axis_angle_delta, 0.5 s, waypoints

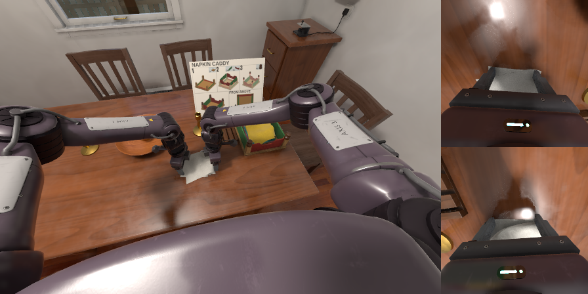R 478 -59 16, 0 0 -100, -100 4 0, 87. L 487 93 16, 0 0 -100, 96 -28 0, 83. Base. Head -12 56. Camera 126 -14 667, 54 -12 -83, -21 -98 0

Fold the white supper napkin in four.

right position: 0.0 0.0 -0.2
left position: 0.0 0.2 -0.4; rotation: 0.38 0.88 -0.29 0.1
base: 0.0 0.0 0.0
